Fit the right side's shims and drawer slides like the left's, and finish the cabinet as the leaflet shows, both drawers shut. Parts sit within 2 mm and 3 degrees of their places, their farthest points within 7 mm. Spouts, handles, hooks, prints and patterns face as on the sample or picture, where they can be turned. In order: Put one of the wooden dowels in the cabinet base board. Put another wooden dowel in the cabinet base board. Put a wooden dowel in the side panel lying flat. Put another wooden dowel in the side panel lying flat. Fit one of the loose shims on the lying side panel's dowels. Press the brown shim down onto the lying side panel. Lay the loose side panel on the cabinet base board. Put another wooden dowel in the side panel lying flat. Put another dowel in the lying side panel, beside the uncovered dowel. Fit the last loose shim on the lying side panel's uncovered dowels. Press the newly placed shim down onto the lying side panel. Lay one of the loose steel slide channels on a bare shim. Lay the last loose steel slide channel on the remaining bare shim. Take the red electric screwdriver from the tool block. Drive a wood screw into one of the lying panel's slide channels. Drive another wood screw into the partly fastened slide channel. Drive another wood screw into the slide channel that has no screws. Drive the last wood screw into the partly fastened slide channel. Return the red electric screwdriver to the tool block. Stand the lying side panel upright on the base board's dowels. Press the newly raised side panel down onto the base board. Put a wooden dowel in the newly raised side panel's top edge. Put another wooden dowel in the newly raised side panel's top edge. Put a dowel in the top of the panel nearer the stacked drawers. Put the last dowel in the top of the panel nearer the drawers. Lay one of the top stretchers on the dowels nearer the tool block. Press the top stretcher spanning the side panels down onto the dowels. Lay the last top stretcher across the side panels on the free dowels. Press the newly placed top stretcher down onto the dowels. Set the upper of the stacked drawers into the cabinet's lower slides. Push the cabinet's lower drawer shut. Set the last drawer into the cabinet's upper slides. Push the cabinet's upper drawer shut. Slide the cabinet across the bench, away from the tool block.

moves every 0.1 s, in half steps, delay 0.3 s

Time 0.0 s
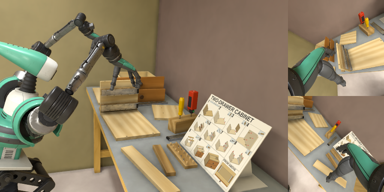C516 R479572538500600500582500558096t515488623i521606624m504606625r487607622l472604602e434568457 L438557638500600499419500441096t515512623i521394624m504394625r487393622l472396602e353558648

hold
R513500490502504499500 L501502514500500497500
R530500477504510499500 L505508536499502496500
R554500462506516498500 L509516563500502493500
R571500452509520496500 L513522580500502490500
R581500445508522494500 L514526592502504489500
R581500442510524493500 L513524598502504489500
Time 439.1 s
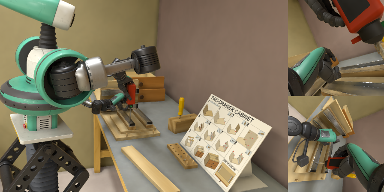C516 R485604601542591500499500600035t504516623i521564624m504568624r487572621l471566609e502537504 L485628637567557548467580450010t517471606i518435608m507456574r490460566l479461560e367594623

hold
hold
hold
hold
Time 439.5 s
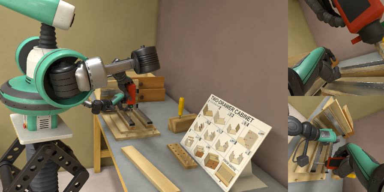C516 R485604601542591500499500600035t503516623i521563624m504568623r487572621l471566609e502537504 L485628637567557548467580450010t517471606i518435608m507456574r490460566l479461560e367594623

hold
hold
R503526498
hold
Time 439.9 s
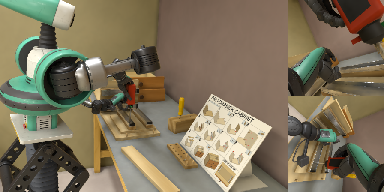C516 R485605601542591500499500600035t503516623i521563624m504568623r487572621l471566609e502538504 L485628637567557548467580450010t517471606i518435608m507456574r490460566l479461560e367594623

R503528498
hold
R505528496
R505528496
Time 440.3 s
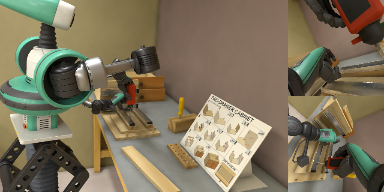C516 R485605601542591500499500600035t502515623i521563624m504568623r487572621l471566609e502538504 L485628637567557548467580450010t517471606i518435608m507456574r490460566l479461560e367594623

hold
hold
hold
R503520498
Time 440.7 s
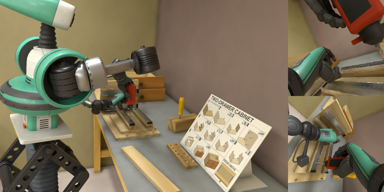C516 R485605601542591500499500600035t502515623i521562623m504568623r487572621l471566609e502538504 L485628637567557548467580450010t517471606i518435608m507456574r490460566l479461560e367594623

R502512499
R502504499
R502500499
R502500499
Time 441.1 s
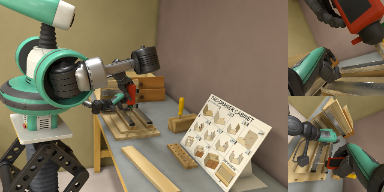C516 R485605601542591500499501600035t503515623i521563624m504568623r487572621l471566609e502538504 L485628637567557548467580450010t517471606i518435608m507456574r490460566l479461560e367594623

hold
hold
Rt511548482i499480492m500488496
R500500500
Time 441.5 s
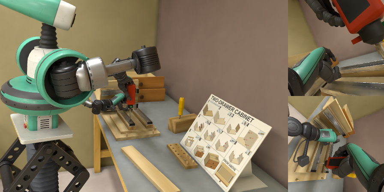C516 R485604601541591499500501600035t506516624i521565624m504568624r487572621l471565609e502537504 L485628637566557548467580450010t517471606i518435608m507456574r490460566l479461560e367594623

R500494500
R500486500t510548482r501495499
R500478500
R500474500t506547482i499477491l501500500
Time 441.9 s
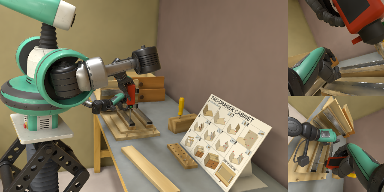C516 R485604601540592499500501600036t508517624i521566624m504569624r487571621l471564609e502537504 L485628637566557548467580450010t517471606i518435608m507456574r490460566l479461560e367594623

R500476500
R500478500
R500484500t505547483l502500500
hold
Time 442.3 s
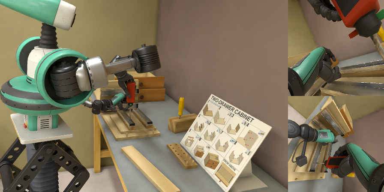C516 R485600601540592499501501600036t507517624i520566624m504569624r488571621l471565609e502536503 L485628637566557548467580450010t517471606i518435608m507456574r490460566l479461560e367594623

hold
hold
Rt504547483m501487496l502499500
hold
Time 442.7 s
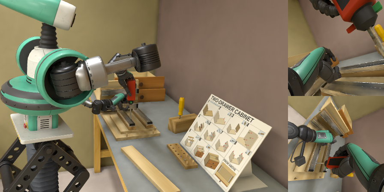C516 R485598601540592499501501600035t507517624i520566624m504569624r488571621l471565609e502535503 L485628637566557548467580450010t517471606i518435608m507456574r490460566l479461560e367594623

R500500500
hold
hold
Rt504547483
hold
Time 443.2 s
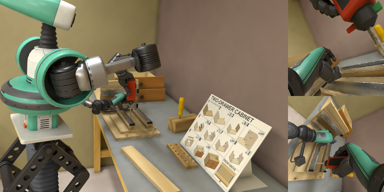C516 R486599601540592499501501600035t506517624i520566624m504569624r488572621l471566609e502535503 L485628637566557548467580450010t517471606i518435608m507456574r490460566l479461560e367594623

R501494494 L510500490
R509490486500496500500t503547483e505490484 L527500472500504503500
R524488469500490500500e516488458 L547498455499510506500
R541492452500486500500e525492434 L563496441499514508500
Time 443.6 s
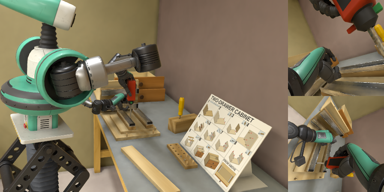C516 R485599601540592499501501600035t505517623i520565624m504568624r488572621l471566609e502535503 L485628637566557548467580450010t517471606i518435608m507456574r490460566l479461560e367594623

R557496433500482500500e530498410 L573498431499516508500
R567500420500476500500e530506390 L577498425499516508500
R573498413502474499500e524508378 L577498425502516509500
R574496412502474499500t503547483i501479492e512506379 L577496425502516509500
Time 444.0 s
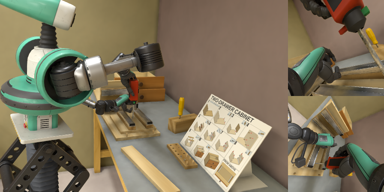C516 R491597594540592502493501600035t504516623i520565624m504568624r488572621l471566609e507534490 L496628627567560543460578452010t517471606i518435608m507456574r490460566l479461560e376599620

R574498412500474500500 L575498427499518508500
R574496412500474500500 L577498425499518508500
R576498411500474500500i498482493 L575498427500516510500e574504472
R576498411500474500500 L577498425502516509500e576498471
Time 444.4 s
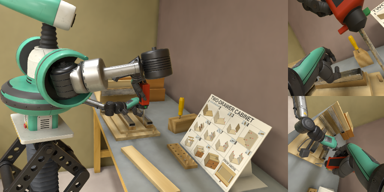C516 R506597576539592510475500597035t504516623i522564624m505568624r488572621l472566609e510536465 L512628612568565535450575458010t517471606i518435608m507456574r490460566l479461560e390604615

R577498413498474501500 L578498427500516507500e575496467
R575498414497474500500 L577500425502518509500e574496462
R574498412497474500500 L576498428502518509500e573490461
R574500412500474500500 L576502428502518509500e573486458
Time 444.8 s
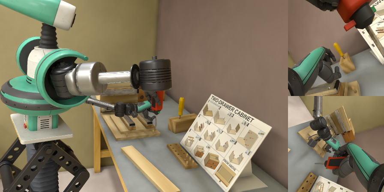C516 R523597556535592518455499589035t503516623i522564624m505568624r488572621l472566609e507541446 L530628594567570526439572465010t517471606i518435608m507456574r490460566l479461560e405605608

R574502412500474500500 L573514431502518509500e571484455
R574506412498472501500 L567530435503518510500e564484452
R562516429497474500500 L548544454502518509500e546488458
R538536457499480498500 L524554479500514507500e521496472
